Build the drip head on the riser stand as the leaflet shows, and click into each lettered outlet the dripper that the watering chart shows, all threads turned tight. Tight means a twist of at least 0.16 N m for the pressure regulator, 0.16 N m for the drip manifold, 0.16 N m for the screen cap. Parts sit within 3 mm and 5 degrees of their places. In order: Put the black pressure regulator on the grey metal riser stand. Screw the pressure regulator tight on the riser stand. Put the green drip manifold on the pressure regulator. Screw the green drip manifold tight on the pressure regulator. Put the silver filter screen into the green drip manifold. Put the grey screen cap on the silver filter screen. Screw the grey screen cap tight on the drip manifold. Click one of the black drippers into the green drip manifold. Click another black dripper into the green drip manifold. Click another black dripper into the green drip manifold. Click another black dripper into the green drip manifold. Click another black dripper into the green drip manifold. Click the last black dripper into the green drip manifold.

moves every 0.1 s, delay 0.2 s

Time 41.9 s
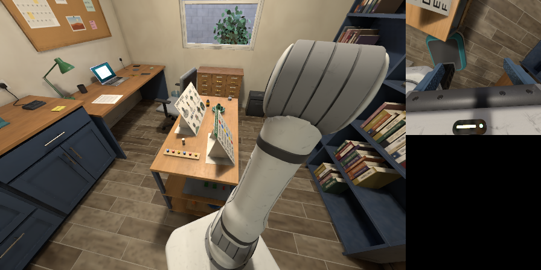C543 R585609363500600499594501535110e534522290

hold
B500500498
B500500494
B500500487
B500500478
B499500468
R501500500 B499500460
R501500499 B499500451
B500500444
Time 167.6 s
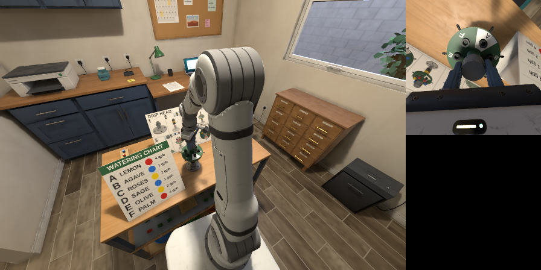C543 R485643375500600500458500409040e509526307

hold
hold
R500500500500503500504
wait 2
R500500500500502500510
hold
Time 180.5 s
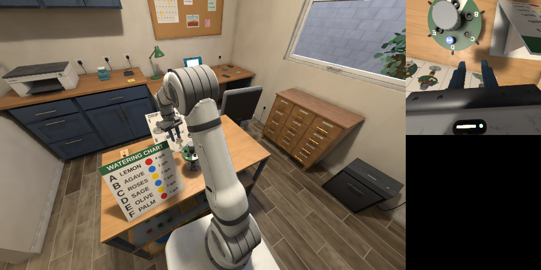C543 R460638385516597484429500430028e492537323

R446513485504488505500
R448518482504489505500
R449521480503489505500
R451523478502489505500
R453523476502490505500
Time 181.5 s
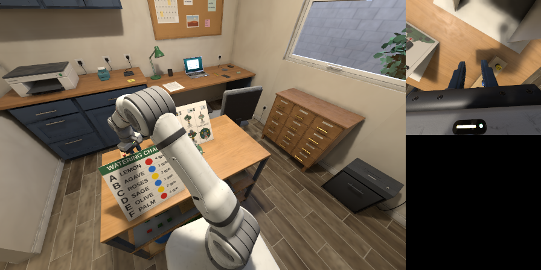C543 R408656367505600498460500408028e467548318

R461534483501496502500
R472535488500497502500
R484531494
R495519498
hold
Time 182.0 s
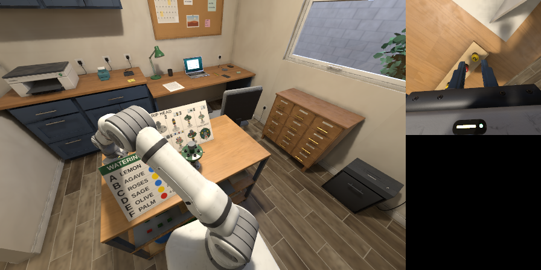C543 R388672358501600500469500405028e453561316

R500500500
hold
hold
R502508501
R504516502
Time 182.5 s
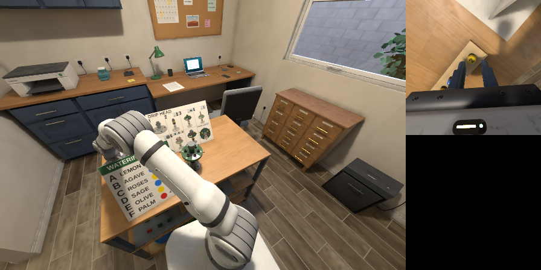C543 R386677357500600500469500405028e450564317

R503521502
R501517501
R500509500
hold
hold
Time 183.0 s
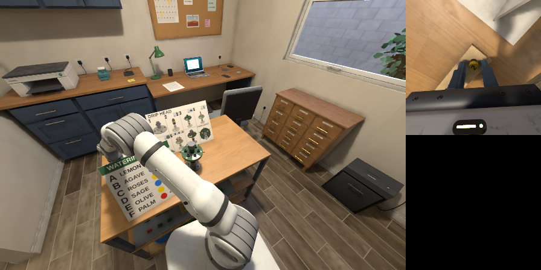C543 R387684358500600500469500405028e449568319

R500500500
hold
R500500500500500500483
hold
hold
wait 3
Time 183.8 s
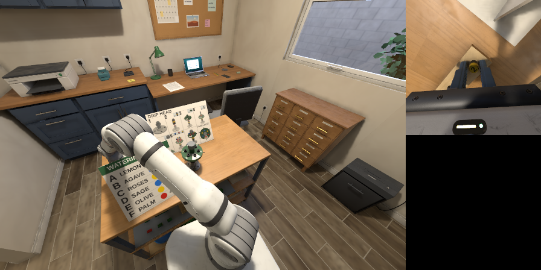C543 R387685358500600500469500405018e449568319

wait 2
R500485500
R503471501
R516460508501499500500
R532461516500497500500
R542462522500496500500
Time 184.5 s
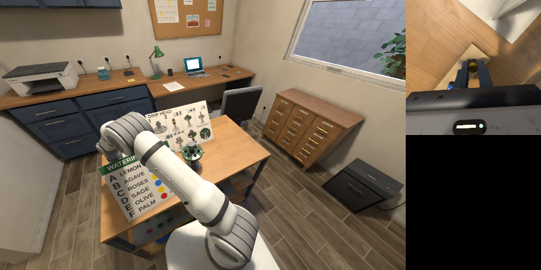C543 R387680358500600500469500405016e451565318

R544464523500496499500
R544465523500496499500
R544466524500496499500
R545466524500496500500
R545466523500496500500
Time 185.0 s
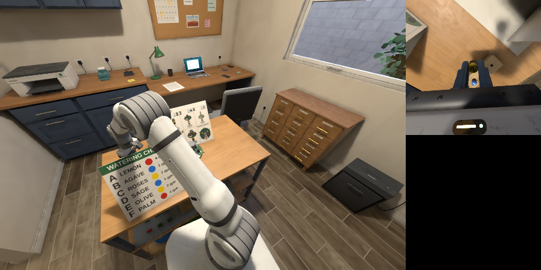C543 R406661368500600500475500403016e466550319

R546467522500496499500
R548468521500496499500
R549470519500495499500
R551472516500495499500
R554476510500495499500
